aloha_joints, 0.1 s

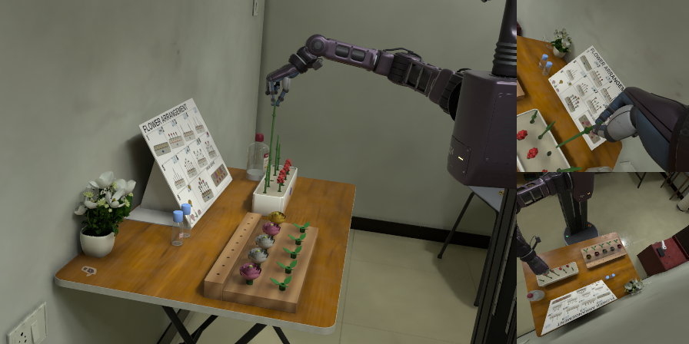R joints 107 82 -98 81 99 -58 -12, 504 -467 304, 9 2 -100, 98 16 9, 0, tips 12 30 104, 14 43 106, 6 37 57, -8 34 52, -18 33 46. Torso joints 571. Base. Camera 559 1144 616, -1 -95 -31, -100 -1 7
[1.875, 1.431, -1.707, 1.419, 1.729, -1.018, -0.207, 0.00, 0.012, 0.030, 0.104, 0.014, 0.043, 0.106, 0.006, 0.037, 0.057, -0.008, 0.034, 0.052, -0.018, 0.033, 0.046, 0.571, 0.000, 0.000, 0.000]

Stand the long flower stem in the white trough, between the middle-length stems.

[1.859, 1.451, -1.711, 1.428, 1.736, -1.001, -0.222, 0.00, 0.013, 0.036, 0.103, 0.015, 0.038, 0.104, 0.006, 0.037, 0.058, -0.008, 0.034, 0.052, -0.018, 0.033, 0.046, 0.571, 0.000, 0.000, 0.000]
